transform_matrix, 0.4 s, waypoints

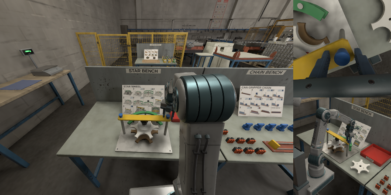R 490 -36 202, 0 0 -100, -44 -90 0, 46. Base. Camera 12 144 689, 83 -6 -56, -7 -100 0
matrix: 0.899 -0.438 0.001 0.490 -0.438 -0.899 -0.001 -0.036 0.001 0.001 -1.000 0.202; gripper: 0.046
base: 0.000 0.000 0.000

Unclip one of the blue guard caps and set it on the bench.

matrix: 0.899 -0.438 0.001 0.491 -0.438 -0.899 -0.001 -0.036 0.001 0.000 -1.000 0.203; gripper: 0.014
